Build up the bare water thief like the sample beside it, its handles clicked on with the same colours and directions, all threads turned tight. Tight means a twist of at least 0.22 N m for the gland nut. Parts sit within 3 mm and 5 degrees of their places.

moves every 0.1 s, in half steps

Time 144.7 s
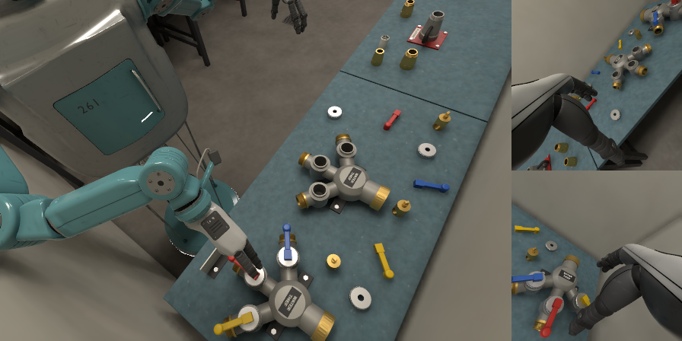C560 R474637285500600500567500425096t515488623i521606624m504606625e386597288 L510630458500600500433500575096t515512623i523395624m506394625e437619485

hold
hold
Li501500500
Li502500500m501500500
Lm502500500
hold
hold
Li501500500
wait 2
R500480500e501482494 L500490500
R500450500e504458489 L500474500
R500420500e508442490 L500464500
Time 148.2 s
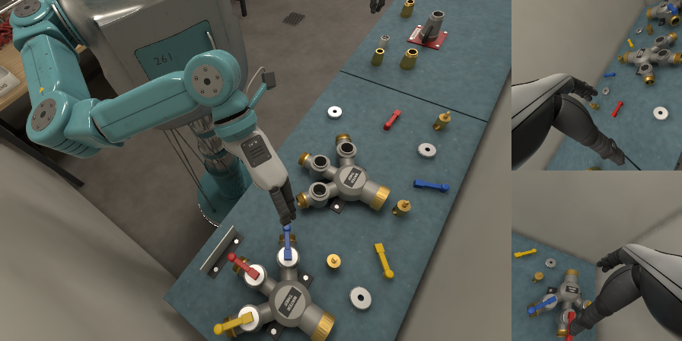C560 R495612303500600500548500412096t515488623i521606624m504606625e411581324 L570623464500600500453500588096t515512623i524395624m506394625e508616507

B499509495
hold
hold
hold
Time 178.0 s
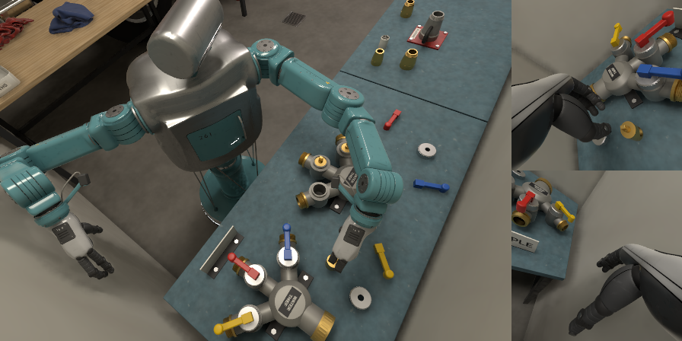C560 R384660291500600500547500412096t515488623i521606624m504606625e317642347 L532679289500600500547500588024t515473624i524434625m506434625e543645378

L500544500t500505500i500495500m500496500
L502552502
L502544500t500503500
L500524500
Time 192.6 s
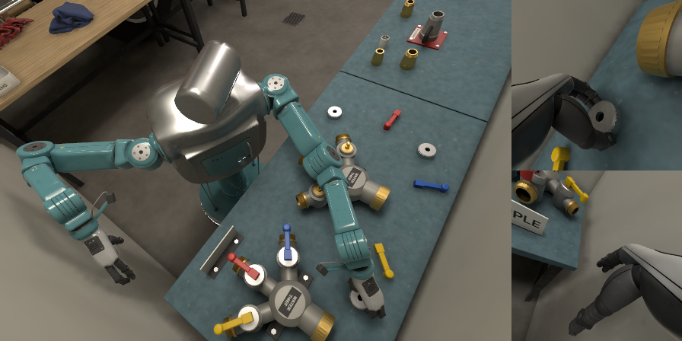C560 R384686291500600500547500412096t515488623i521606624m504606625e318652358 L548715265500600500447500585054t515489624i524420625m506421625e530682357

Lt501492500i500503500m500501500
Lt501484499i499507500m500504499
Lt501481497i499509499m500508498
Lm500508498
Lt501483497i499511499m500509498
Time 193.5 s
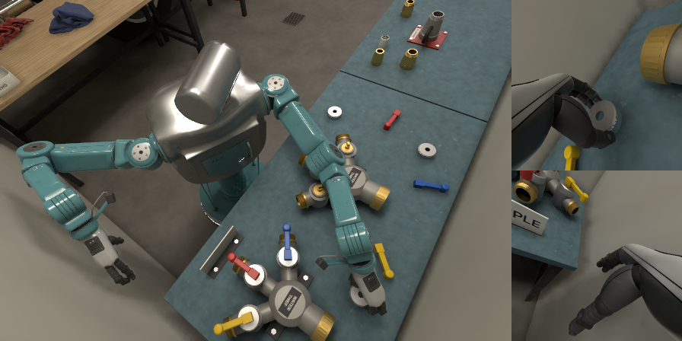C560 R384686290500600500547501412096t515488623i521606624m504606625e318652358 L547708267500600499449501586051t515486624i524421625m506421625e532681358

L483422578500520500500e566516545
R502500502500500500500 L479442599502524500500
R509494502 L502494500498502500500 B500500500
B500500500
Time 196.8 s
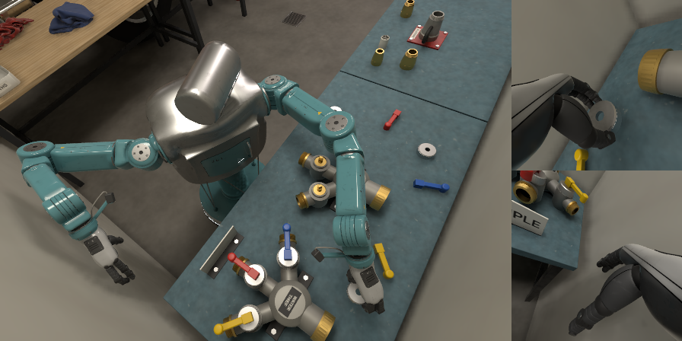C560 R383686291500600500547500412096t515488623i521606624m504606625e318652358 L544698267500600497454503589050t515486624i524421625m506421625e539655363

L500448500
L500426500
L500420500
L500414500
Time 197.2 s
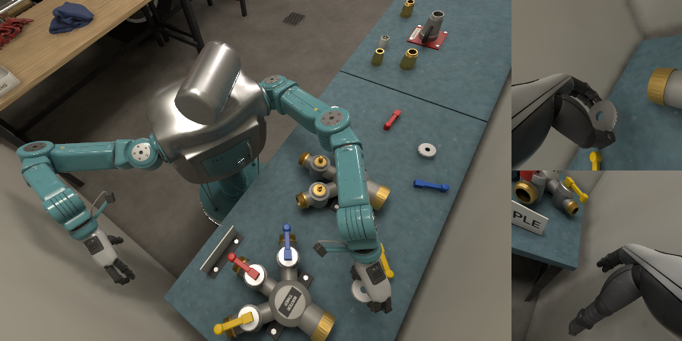C560 R383686291500600500547500412096t515488623i521606624m504606625e318652358 L544683267500600497454503589050t515486624i524421625m506421625e536650363

L498416500
L498430500
L500450500
L502474500
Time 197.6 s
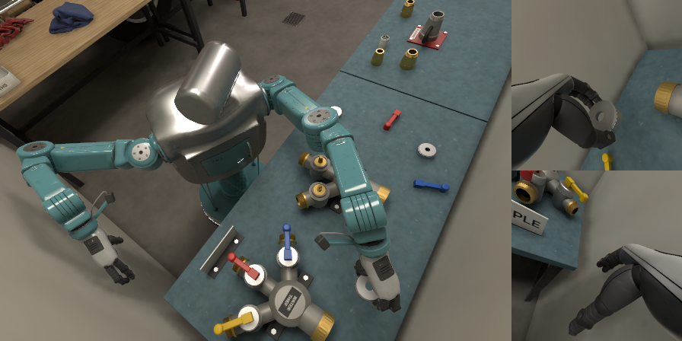C560 R383686291500600500547500412096t515488623i521606624m504606625e318652358 L544670267500600497454503589050t515486624i524421625m506421625e527645360

L500490500
hold
hold
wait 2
L502500502
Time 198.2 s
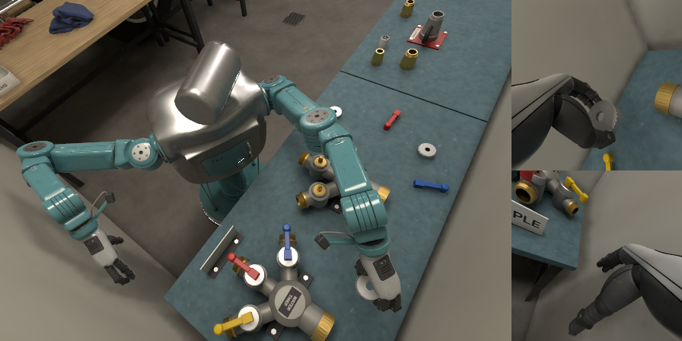C560 R383686291500600500547500412096t515488623i521606624m504606625e318652358 L544669267500600497454503589050t515486624i524421625m506421625e526644359

Lt502482498m500507499
hold
hold
L498508517500502500500e547492526
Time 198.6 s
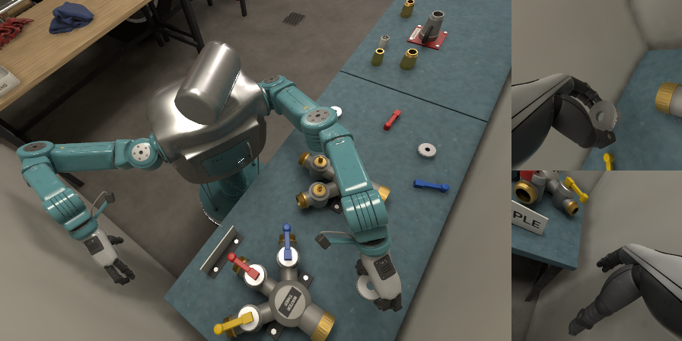C560 R383686291500600500547500412096t515488623i521606624m504606625e318652358 L544669268500600497454503589050t515486624i524421625m506421625e526644360

L494518536502504500500e576484546
L494530553504506501500
L488540564504508501500
L489548560504508501500
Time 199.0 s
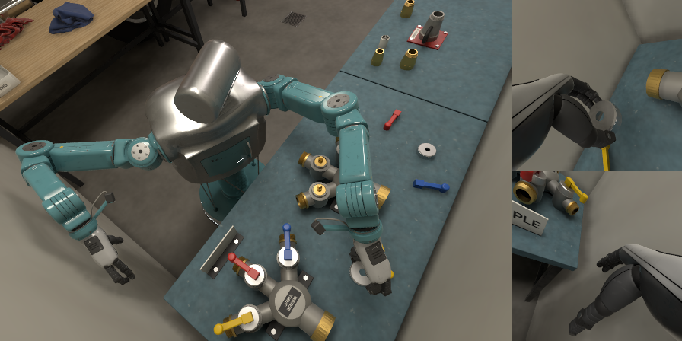C560 R383686291500600500547500412096t515488623i521606624m504606625e318652358 L543674275501600498457502590050t515486624i524421625m506421625e543642371

L493544543502506502500
L495530522
L497514507
hold
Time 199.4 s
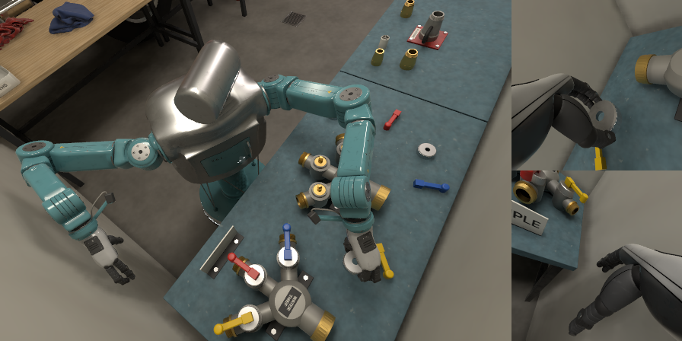C560 R383686291500600500547500412096t515488623i521606624m504606625e318652358 L542682283500600499460501592050t515486624i524421625m506421625e550644376

L500500500
hold
L500498500
R498490502e499488504 L500488502e502506498
R498474502498500500500e497470507 L498470502e499510494
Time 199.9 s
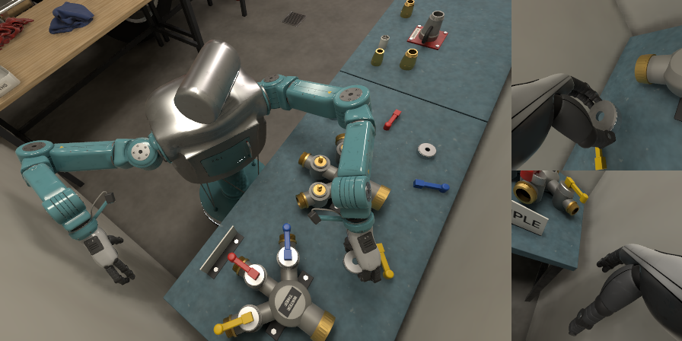C560 R383686291500600501547501412096t515488623i521606624m504606625e318651359 L542682283500600500460500592050t515486624i524421625m506421625e550645376

R498458502e497456505 L499454504e492506494
R498448502e496454499 L498444502e484498491
R500450500e495458497 L500448500e480490492
R500462500e495464497 L500462500e483486496
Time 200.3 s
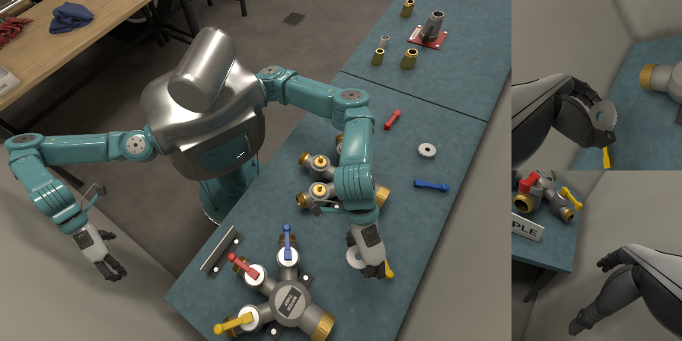C560 R383675291500600499547500412096t515488623i521606624m504606625e317642359 L541670284500600500460500592050t515486624i524421625m506421625e547644374

R500470500e495468497 L500470500e485486499
R500468500e495468497 L500468500e484484500
R500466500e495468495 L498464498e481482498
R500468500e495468497 L500468498e481480498
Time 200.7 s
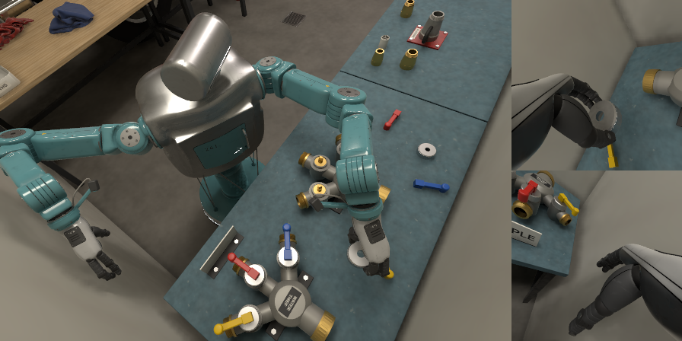C560 R383668291500600500547500412096t515488623i521606624m504606625e317635358 L541663284500600500460500592050t515486624i524421625m506421625e543641374

R500468500e495468497 L500470500500500498500e481482498
R502466498e497466495 L502468500e477480497
R502466498e496462493 L502468498500500500500e472480494
R502476498e497460497 L502478498e472484494
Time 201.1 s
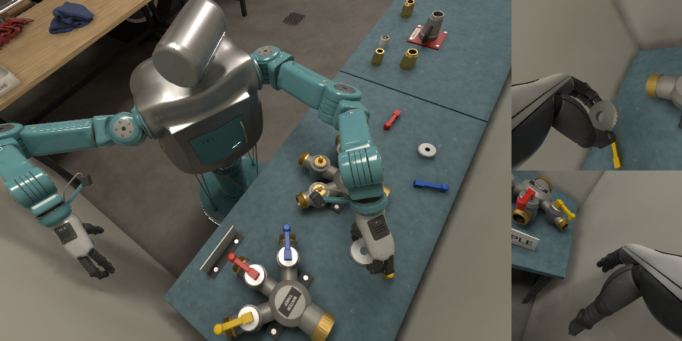C560 R383661291500600500547500412096t515488623i521606624m504606625e316628357 L542656284500600500460501592050t515486624i524421625m506421625e538637373

R502490498502500500500e500472498 L501494496e480500494
L502504498e490508494
R502502498500500500500
L500496500500500500500
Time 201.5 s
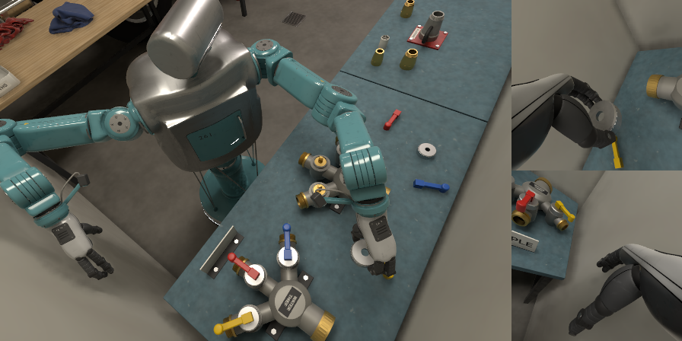C560 R384660290500600501547501412096t515488623i521606624m504606625e316624356 L542656283500600500460500592050t515486624i524421625m506421625e535637372

hold
hold
L491508533500502500500
L483518570500504500500
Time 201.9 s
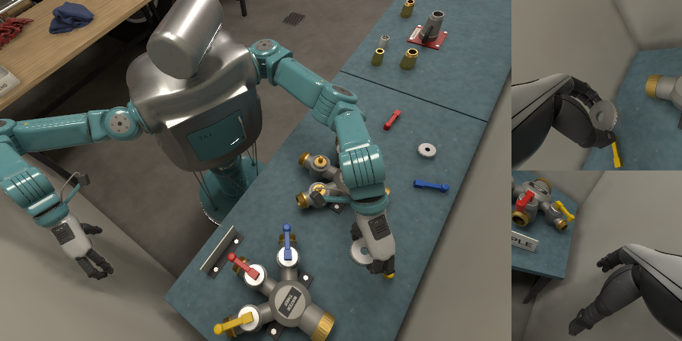C560 R383660290500600500547500412096t515488623i521606624m504606625e316624356 L541657285500600500460500592050t515486624i524421625m506421625e537639374

L479528599500506500500
L474532612500508502500
L472538619500508502500
L472540619502506502500t500482497e556544584
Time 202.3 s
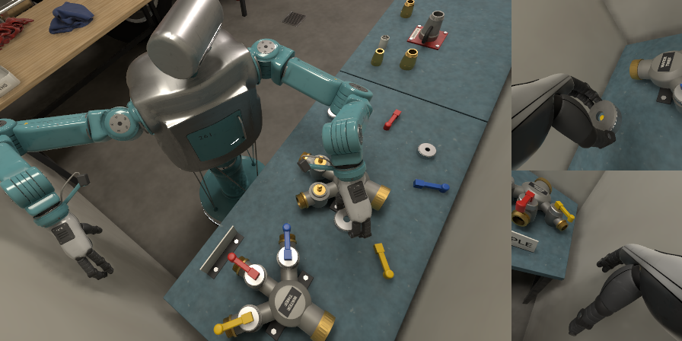C560 R383660290500600500547500412096t515488623i521606624m504606625e316624356 L536663307500600499465501594050t515486624i524421625m506421625e552652389

L473546617502506502500
L473550615502508502500
L474558611502508502500
L476564602502506502500
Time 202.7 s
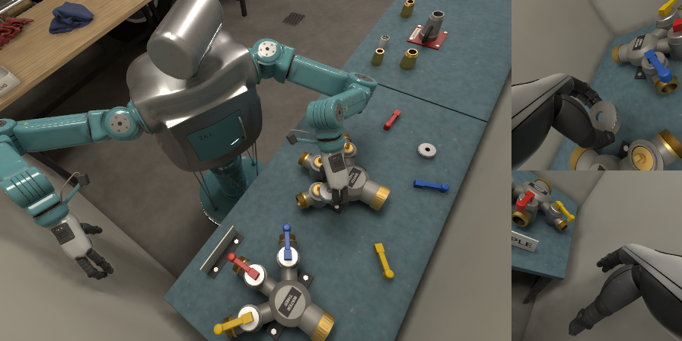C560 R383660290500600500547500412096t515488623i521606624m504606625e316624356 L530674331500600499469501595050t514486624i524421625m506421625e561660407

L482562574
L489554543502502502500
L494532520
L497512507
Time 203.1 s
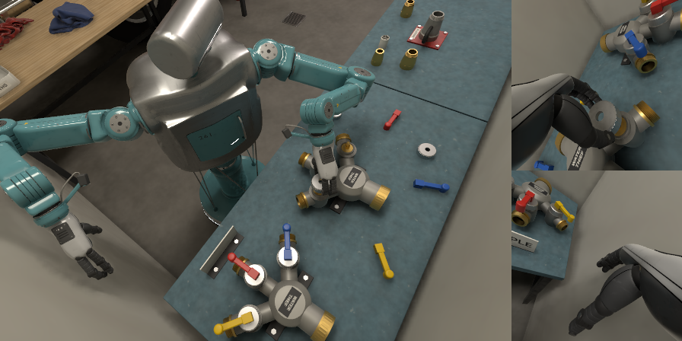C560 R383660291500600500547500412096t515488623i521606624m504606625e316624356 L528684342500600500471500596050t514486624i524421625m506421625e563665418

hold
Lt502482497
hold
L502504500
L504514499
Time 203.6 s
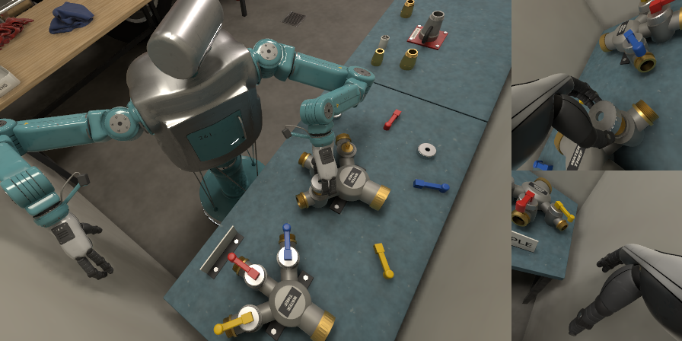C560 R383660291500600500547500412096t515488623i521606624m504606625e316624356 L528685342499600500471500596050t514486624i524421625m506421625e563665419

L504524499
L502528500
L500528500
L498526500
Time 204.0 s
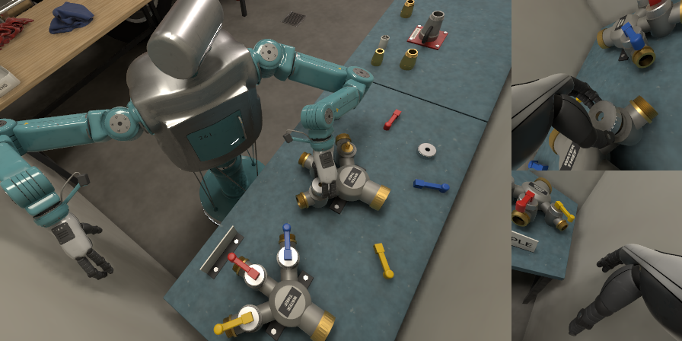C560 R383660291500600500547500412096t515488623i521606624m504606625e316624356 L528691342499600500471500596050t514486624i524421625m506421625e563667421

L498522500
L500520500
L500512500500522500500
L500506498500558500500e512482534
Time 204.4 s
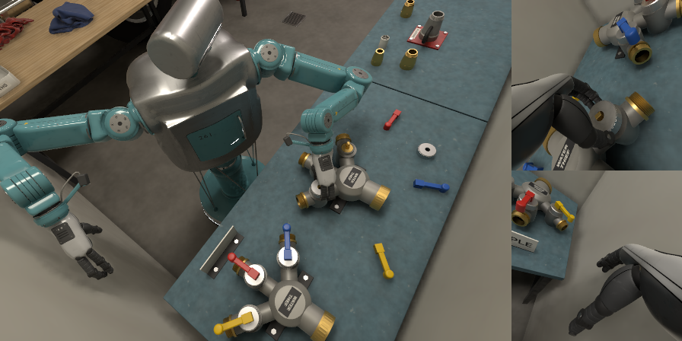C560 R383660291500600500547500412096t515488623i521606624m504606625e316624356 L528694342499600500473500596050t515487624i524421625m506422625e563669423

L502504498500564500500
L502502498498538500500
hold
hold
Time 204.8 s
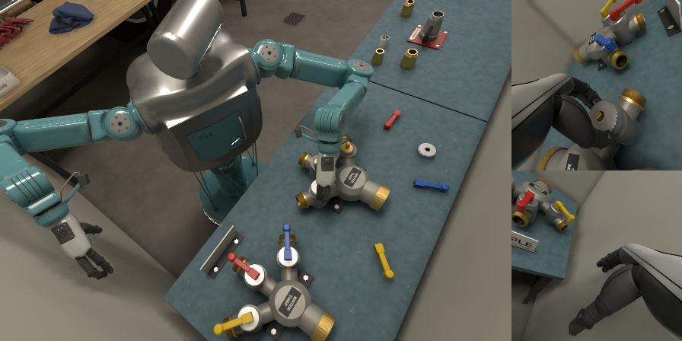C560 R383660291500600500547500412096t515488623i521606624m504606625e316624356 L528694342500600500506500600050t515487624i524421625m506422625e564666427

hold
L499498496516500498500t501490499i500505499m500503500
L498490492532500497500t500499500i500500501m500501500
L498486490538500497500t500501500i500499500m500499500
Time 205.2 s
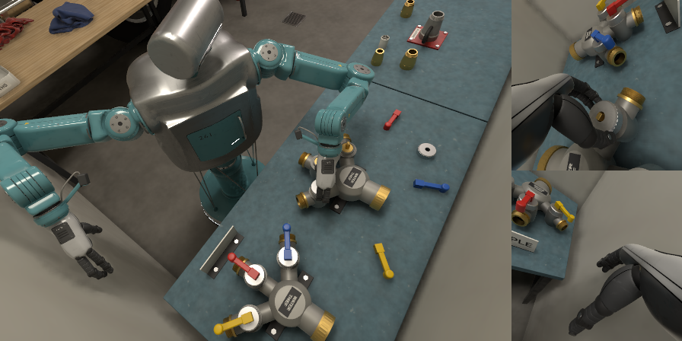C560 R384660291500600500547500412096t515488623i521606624m504606625e316624356 L528694341501599510505490599052t515488624i524421625m506422625e564665421

L497482495538500497500t500501500i500498500m500498500
L498484498538500497500t500501500i500498500m500497500
L493488504536502498500t500503500i500497500m500497500
L464492523524500499500t500508500i500492500m500492500
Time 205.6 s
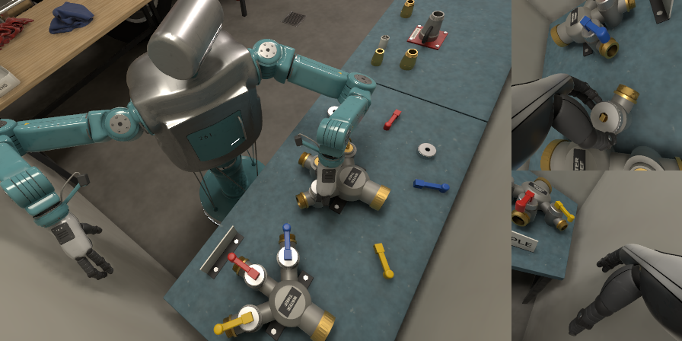C560 R383660290500600500547500412096t515488623i521606624m504606625e316624356 L527690342502593537505463593059t515490624i524416626m506416626e560662406

L436496545t500509500i499489499m500488499e501482494
L449502571m501492499e515482529
L486504583502498500500i500497500e524490558
L537506572m500503500e529494582
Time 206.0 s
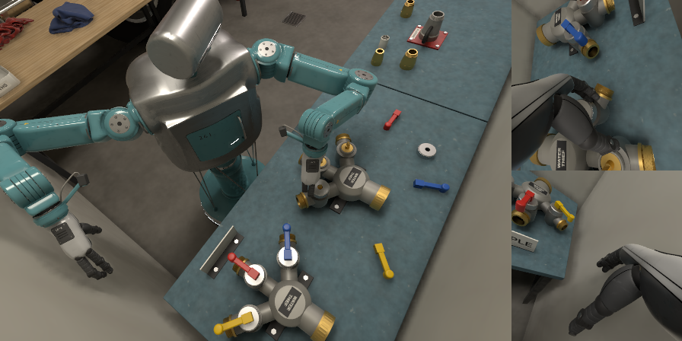C560 R383660291500600500547500412096t515488623i521606624m504606625e316624356 L518690351503592540505460592080t515498624i523406625m508400624e562659410

L579506548502496502500m497506501
L605506509502492500500i500501500m493508502
L612508470m488508502
L576518436503488497500m490498501
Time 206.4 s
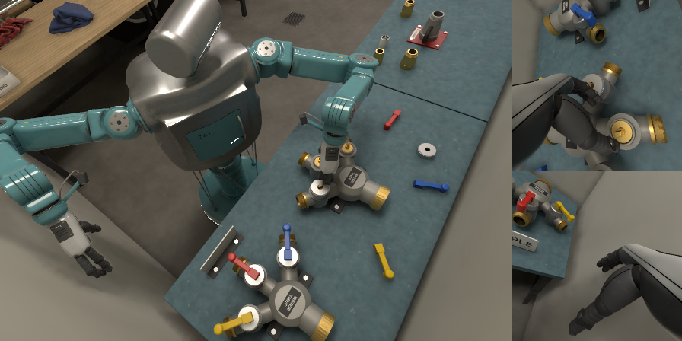C560 R383660291500600500547500412096t515488623i521606624m504606625e316624356 L535689357501592539506461592070t515499624i524417626m508410625e566657422

L515514423i500489499m496498500
L458506434i501489499m500499500
L422502454502496498500i502490499m502499500
L404504491m502499500
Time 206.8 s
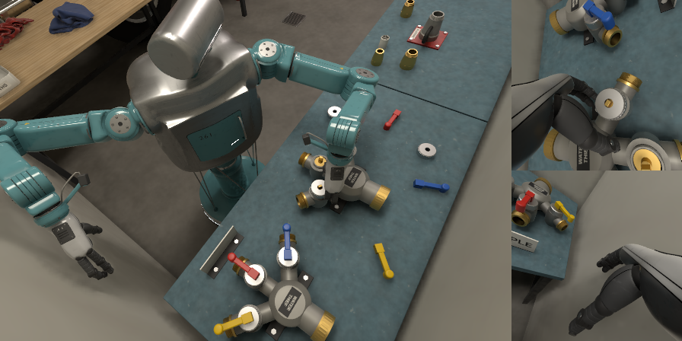C560 R384660290500600500547500412096t515488623i521606624m504606625e316624356 L531690344500591541501459591078t515499624i522404625m505408625e562659408

L408502527
L442502560i500503500
L483504578500498502500i500504500m501506500
L537504572m500507500
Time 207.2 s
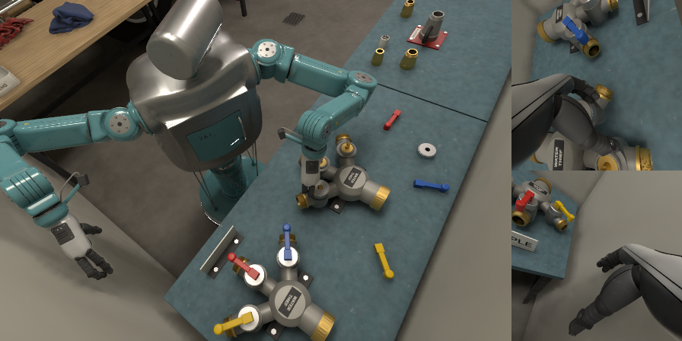C560 R383660290500600500547500412096t515488623i521606624m504606625e316624356 L518691353501591540501460591080t515499624i524406625m509403625e562660409

L577502550500496500500i500502501m498508501
L605504513502492498500e519482567
L619504471m489505501
L578510435m492492500
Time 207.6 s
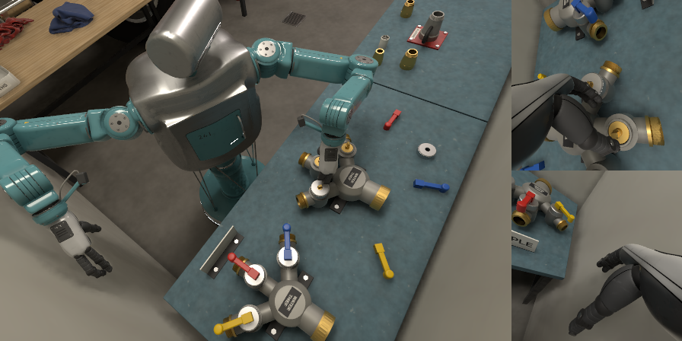C560 R383660291500600500547500412096t515488623i521606624m504606625e316624356 L534690358500592540502460592069t515499624i524416626m508414625e566658422

L519510422502492498500i499490499m496495500
L462504431i500489498m500496500
L431502448500496498500i502491498m502496500
L442504472i502495499
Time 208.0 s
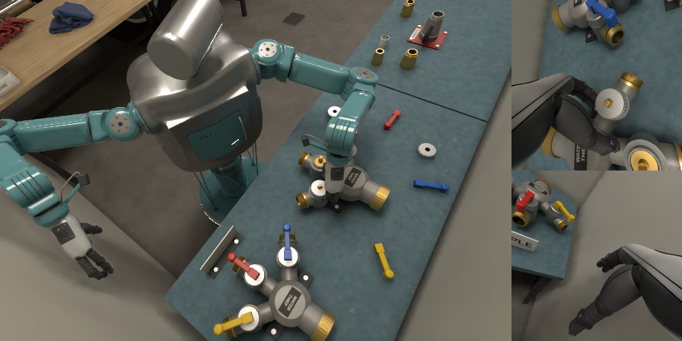C560 R384660290500600500547500412096t515488623i521606624m504606625e316624356 L531691344499591541498459591077t515499624i522404624m506409625e562659408

Li503499500
L498500498i501503501
L502500500i500504501
hold
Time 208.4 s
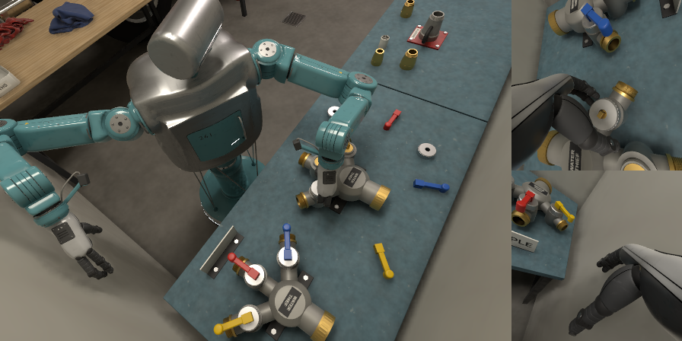C560 R384660291500600500547500412096t515488623i521606624m504606625e316624356 L528691343499591541497459591078t515499624i524405625m507408625e561660406

L481500506
L447502520i500501500
L435502539
L455504562m500504500
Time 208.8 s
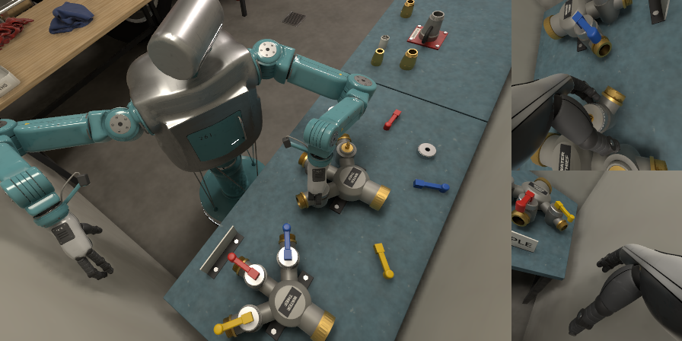C560 R383660290500600500547500412096t515488623i521606624m504606625e316624356 L519691346500592540497460591079t515499624i524407625m507403625e560661405

L494504573m500506500
L534502570m499507500
L572502547m497507501
L608502514m494506501e520480571
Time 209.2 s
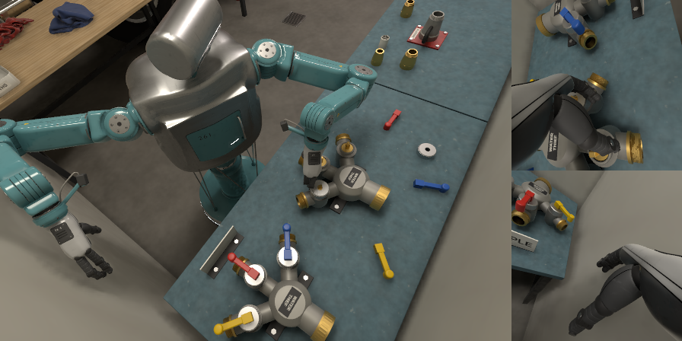C560 R383660291500600500547500412096t515488623i521606624m504606625e316624356 L520692359500591540501460591076t515499624i524409625m513408625e564661417

L615502474m491499501e510482537
L576506440m495488501
L524506427i500490499m499494500
L486502427i501490499
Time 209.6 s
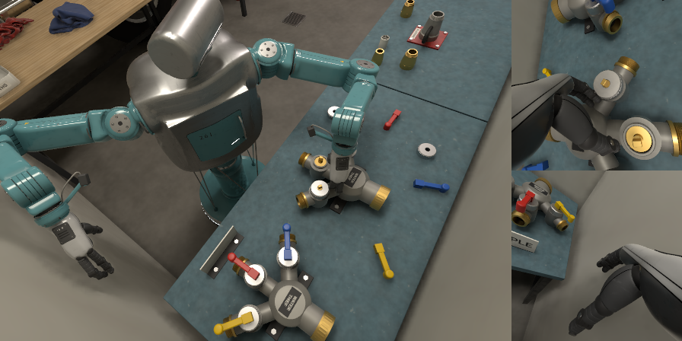C560 R384660290500600500547500412096t515488623i521606624m504606625e316624356 L538692351499591541498459591073t515499624i523412626m505410626e564659417

L475502446i501491499m502498500
L482502473i502494499
L494500493i501499500
Li500503501
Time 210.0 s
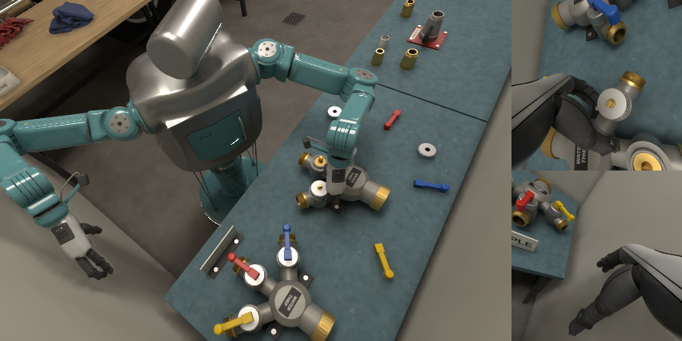C560 R383660290500600500547500412096t515488623i521606624m504606625e316624356 L534692344499591541497459591078t515499624i524404625m507408626e562660410

hold
L497500497496500501500t500497500i500504500m500502499
L477504489484500500500t500495500i500504500m500504500
L457510481469500501500t500495500i500504500m500505500
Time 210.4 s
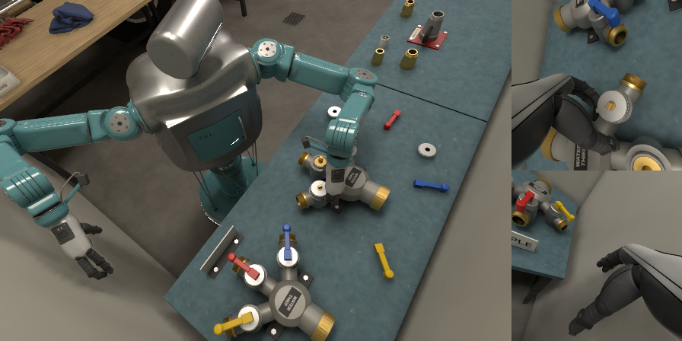C560 R383660290500600500547500412096t515488623i521606624m504606625e316624356 L533692343499592539497461592074t515498624i524408625m507409625e562660410

L465512490463500500500t500495500i500505500m500505500
L486514503461500501500t500495500i500505500m500505500
L500514508461500499500t500495500i500505500m500505500
L501514506465500500500t500495500i500505500m500505500
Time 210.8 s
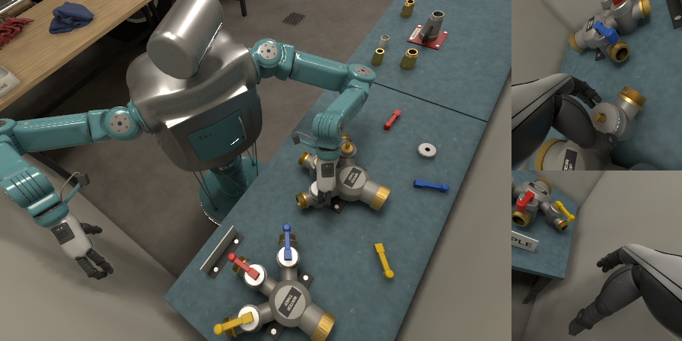C560 R384660291500600500547500412096t515488623i521606624m504606625e316624356 L528696341500600510497490599061t515491624i524415625m507416625e564664421

L500508502478500501500t499500500i500505500m500505500
Lt500501500i500505500m500505500
Li500505500m500505500
R500500500 Li500505500m500505500
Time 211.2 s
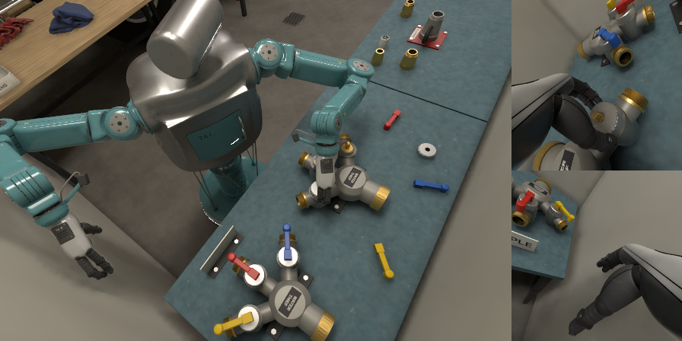C560 R383660291500600500547500412096t515488623i521606624m504606625e316624356 L528696341499600499497500600056t515492624i524420625m507421625e564665427

Li500505500m500505500
Li500505500m500501500
Lt500493500i500502500m500503499
Lt501485499i499505499m500505498
Lt501480498i499507498m499508497
Li499508499
Lt501481498i499510499m500510498
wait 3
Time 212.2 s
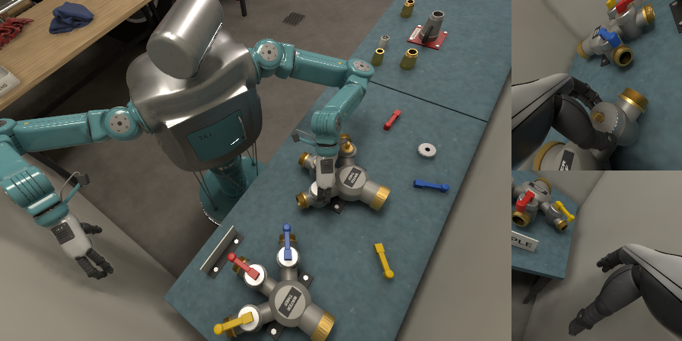C560 R383660291500600500547500412096t515488623i521606624m504606625e316624356 L528696341499600500497500600050t515490624i524424626m507425625e564665427

L498502500500542498500
L498502500500586498500
L498502502500606500500
L498502502500608500500
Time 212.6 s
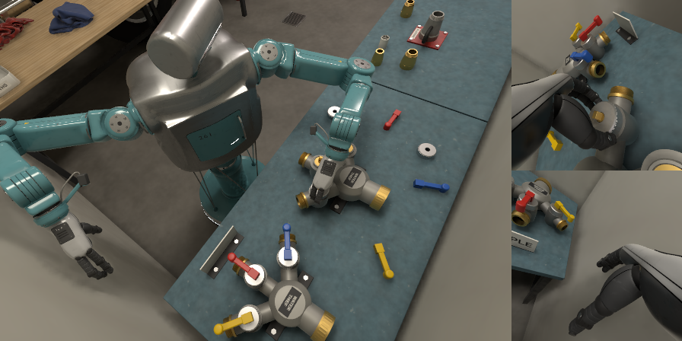C560 R383660291500600500547500412096t515488623i521606624m504606625e316624356 L528697341500600500544500590050t515489624i524423626m507424625e565664427

L498502502500598500500
L498502502500584500500
L500502502500574500500
L500502502500570500500
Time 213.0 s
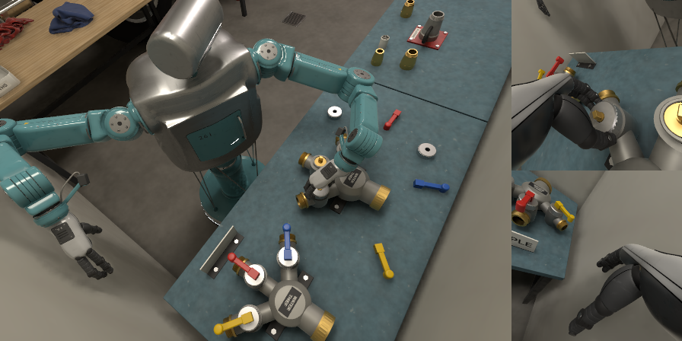C560 R383660291500600500547500412096t515488623i521606624m504606625e316624356 L527697341500600499591501541050t515489624i524423626m507424626e563665417

L500502502500568500500
L500502502500568500500
L503502503500568498500
L503502503500564498500e484484446
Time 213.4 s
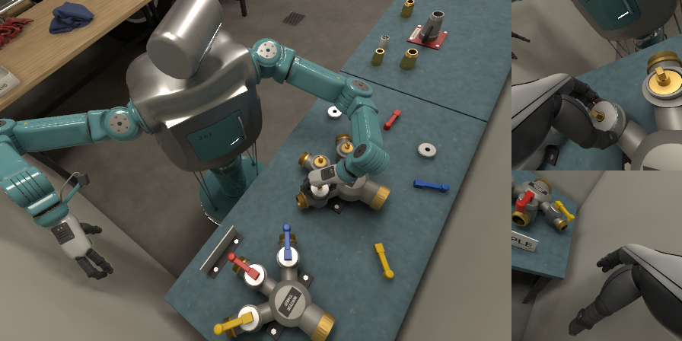C560 R383660290500600500547500412096t515488623i521606624m504606625e316624356 L527697341499600499600501499050t518489624i523423626m506425626e559666405

L503502503502548500500
L503502503502528500500t496483498
L502500502500492500500
Lt494483498i500512498
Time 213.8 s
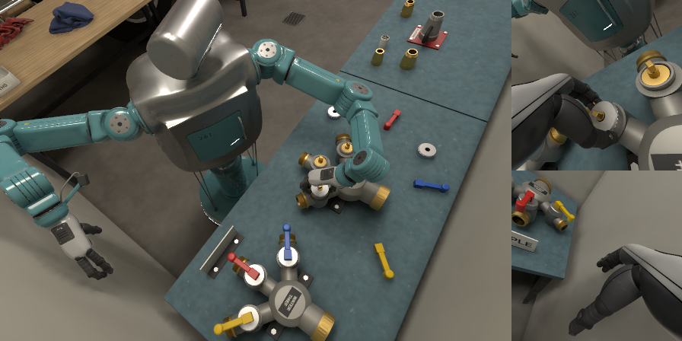C560 R383660290500600500547500412096t515488623i521606624m504606625e316624356 L527697341499600500598501481050t518489624i523423626m506425626e557664401

hold
hold
L502500500
Lt498489499i500507499m500507498
L502500500498498498500t499497500i500502500m500502500
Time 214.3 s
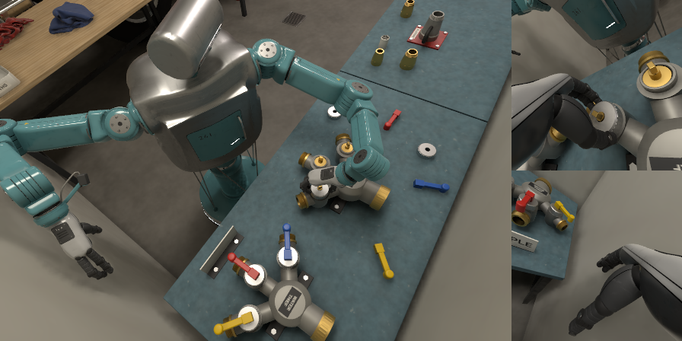C560 R383660291500600500547500412096t515488623i521606624m504606625e316624356 L527697341499600500599501485051t516489624i524423626m506424626e558664402

Lt500501500i500499500m500499500
L502500500500498500500t500501500i500499500m500499500
Lt500502500i500498500m500498500
Lt500503500i500498500m500498500
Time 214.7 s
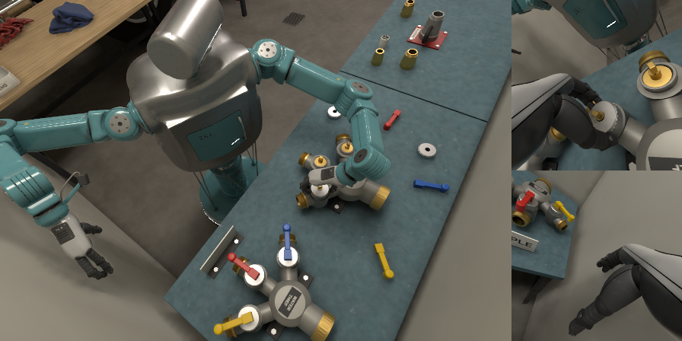C560 R383660291500600500547500412096t515488623i521606624m504606625e316624356 L527697341499600499599501486055t516491624i524420626m506422626e558664402

Lt500506500i500492500m500491500
Lt499504500m500490499
Lt499501500m500493499
L500494500
